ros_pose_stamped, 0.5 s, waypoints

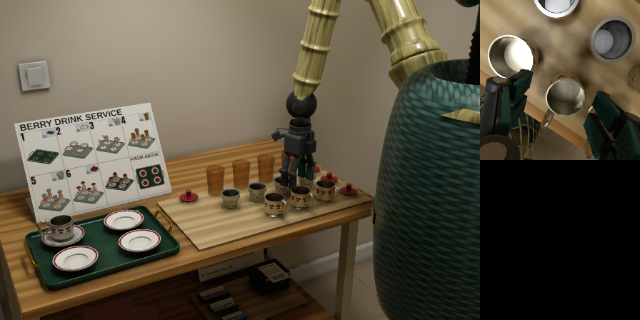R 395 -512 105, 1 1 -100, -49 -87 -1, 75. Base. Camera 269 997 809, 18 -90 -39, -98 -19 0
pose: {position: {x: 0.3949, y: -0.5118, z: 0.1050}, orientation: {x: -0.968, y: 0.251, z: -0.004, w: 0.004}}
gripper: {position: 0.0755}
base: {forward: 0.0000, left: 0.0000, turn_left: 0.000}

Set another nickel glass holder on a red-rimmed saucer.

pose: {position: {x: 0.3845, y: -0.5184, z: 0.0860}, orientation: {x: -0.968, y: 0.250, z: -0.005, w: 0.001}}
